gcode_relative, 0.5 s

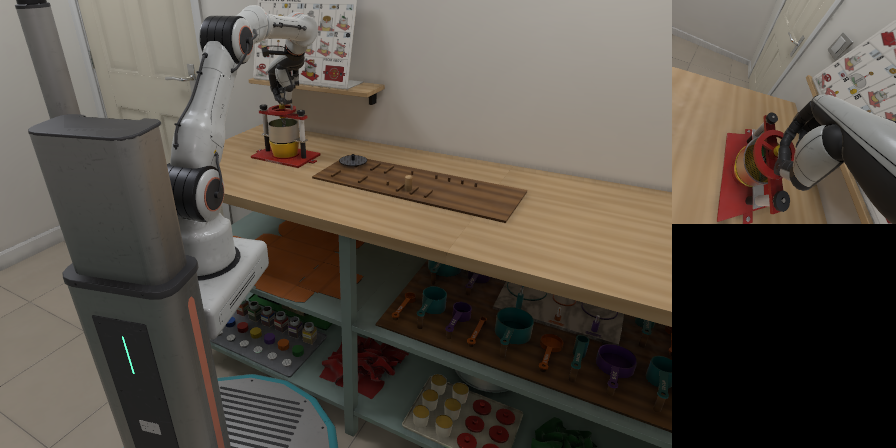R 779 66 1047, 2 1 -100, 71 70 3, 0, tips 24 57 153, 27 72 155, 9 63 94, -14 58 84, -31 58 76. Base. Camera -795 -582 1495, 84 25 -48, 27 -96 -3

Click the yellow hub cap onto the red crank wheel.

G91 G1 X0.1 Y-0.5 Z-7.4
M100 (middle) 0.1 1.3 -4.9
M100 (ring) -0.1 2.7 -3.7
M100 (little) -0.3 1.9 -4.1
